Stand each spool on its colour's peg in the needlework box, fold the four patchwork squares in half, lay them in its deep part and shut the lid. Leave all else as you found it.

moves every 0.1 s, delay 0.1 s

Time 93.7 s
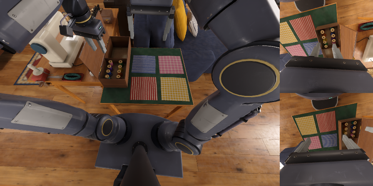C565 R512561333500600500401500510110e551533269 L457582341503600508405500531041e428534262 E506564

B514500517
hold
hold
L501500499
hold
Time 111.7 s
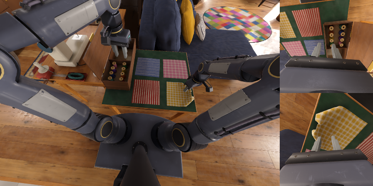C565 R588653325500600500410500457034e581536272 L483593343502600506403500526036e433535279 E506564

R474498478500514500500 L551521503499497500497
R474498479500514500500 L551521504500496500500
R474499479499514501500 L551521503499496500500
R476501480499514501500 L550520503499497499500
R476503481500514500500 L551520504499497499500
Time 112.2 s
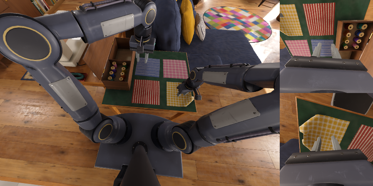C565 R575652314500600500402500481034e579534264 L510604345500600504402500519033e447538296 E506564

R477506483500514500500e491498498 L552521503499497500500
R480509485500513500500e489498505 L550521503499497500500
R481515486500510500500e486499513 L549525503500497500500
R482519488500507500500 L547528503500497500500
R486520491500504501500 L543533502499497500500
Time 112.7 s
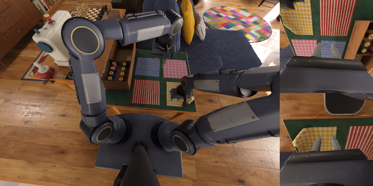C565 R564657306501600500400501504034e574532264 L536615348500600502401500514033e468546308 E506564

R489519494500502501500 L540537502499496499500
R493515496500502500500 L536541502
R495510498 L530544501500499499500
R497505498 L525549500e526529513
L520550500
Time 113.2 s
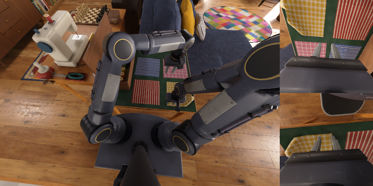C565 R559665303501600500400501509034e567534275 L556635349500600500400500509033e488559315 E506564

L513546500
L508541500
L505535499
L503529499
L501522499
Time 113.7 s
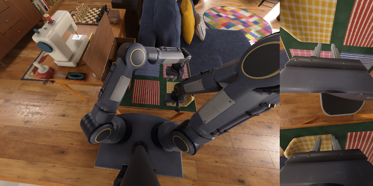C565 R559666303500600500400500509034e567534276 L563658349500600500400500509033e496571319 E506564

L500515499
L500507499
hold
hold
L499499499
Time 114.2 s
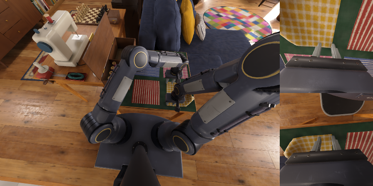C565 R559666303500600500400500509034e567534276 L564665349500600500400500509033e498574320 E506564

hold
R500500499 L499500499
R500501499 L499501499
R499502499 L499502499
R499502500
R499502500
L499501499
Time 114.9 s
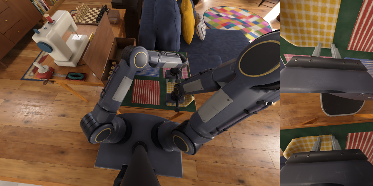C565 R559667303500600500400500509035e566535277 L564666349500600500400500509033e498574320 E506564

R499502500500500500497 L499502499
R499502500500500500496 L499502500
R499501500500500500509
hold
hold
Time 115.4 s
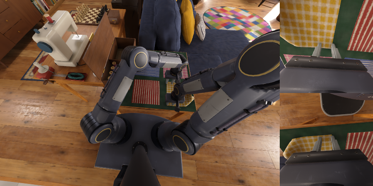C565 R559667303500600500400500509031e566535277 L564667349500600500400500509033e499574321 E506564

R500502499
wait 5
R500501499
hold
hold
hold
hold
R500501499500500500493 L499502500500500500493
hold
hold
R500501499500500500504 L499501500501500500504
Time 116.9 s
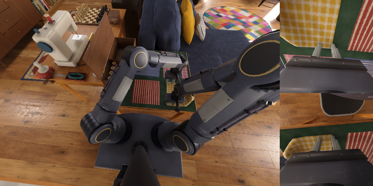C565 R559667303500600500400500509033e567535277 L564667349500600500400500509033e499575321 E506564

L499502500501500500504
R499501499500500500493 L499502499500500500504
hold
hold
R499501499500500500504
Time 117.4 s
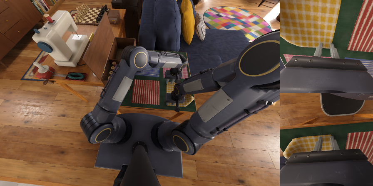C565 R559667303500600500400500509026e567535277 L564667349500600500400500509021e498574321 E506564

R499501499500500500493 L500501499500500500504
L500502499
L499502499500500500504
hold
R500501499500500500495 L499502499500500500504
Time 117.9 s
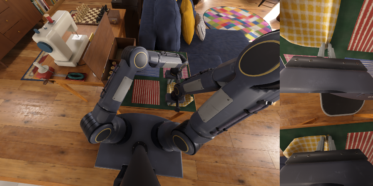C565 R559667303500600500400500509013e566535277 L564667349500600500400500509010e499574321 E506564

hold
R499502499500500500497 L499502499500500501504
R499501499
R499501499500500500497 L498502499500500500504
hold
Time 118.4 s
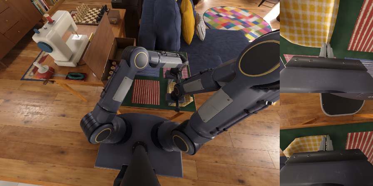C565 R559667303500600500400500509001e566535277 L564667349500600500400500509002e499575321 E506564

hold
R499501499500500500504
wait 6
R500495499 L499496499
R501489499 L500489499
R502479499 L502479499
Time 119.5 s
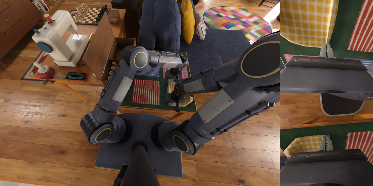C565 R559666303500600500400500509002e567534276 L564666349500600500400500509002e498574320 E506564

R502472499 L503472499
R503468499 L504467499
R504465499 L505464499
R506463499 L506462499
R506464498 L506464498
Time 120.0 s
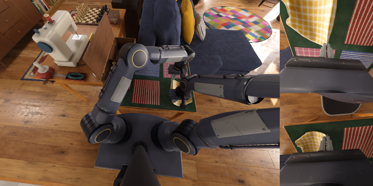C565 R561650303500600500400500509002e577532257 L566650348500600500400500509002e498569317 E506564

R506464499 L506464499
R506463499 L506464499
R506465499 L506465499
R506468499 L506468498
R505473499 L505473498
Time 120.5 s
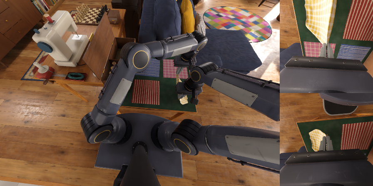C565 R564632303500600500400500509002e590537239 L570632348500600500400500509002e499566314 E506564

R504477499 L504478499
R502483499 L503484499
R501488499 L502488499
L500493499
L500497499
